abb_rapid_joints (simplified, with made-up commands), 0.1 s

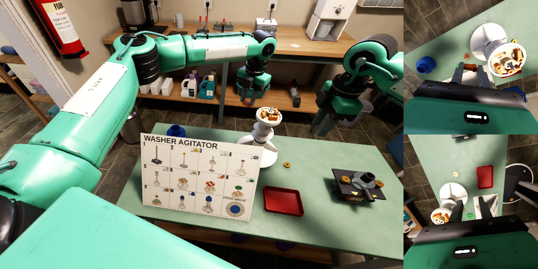R joints 90 34 -78 96 -89 102 137, 603 -147 342, 0 0 -100, -96 -27 0, 37. L joints 97 17 -99 65 99 -87 28, 725 86 290, -1 0 -100, -34 -94 0, 32. Torso joints 650. Base. Camera 130 31 701, 63 27 -73, 39 -92 0
T_ROB_R: MoveAbsJ [90.2,34.0,-78.0,96.3,-88.7,102.1,136.8], v10, fine, tool0;
T_ROB_R: g_MoveTo 37.4;
T_ROB_L: MoveAbsJ [97.3,16.7,-98.5,65.0,98.9,-87.3,27.7], v10, fine, tool0;
T_ROB_L: g_MoveTo 32.4;
Set_torso [650.3];
Set_base [0.0,0.0,0.0];

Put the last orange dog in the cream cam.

T_ROB_L: MoveAbsJ [99.0,13.0,-99.8,61.5,101.4,-87.7,42.0], v200, fine, tool0;
T_ROB_L: g_MoveTo 30.5;
Set_base [0.0,-0.1,0.0];
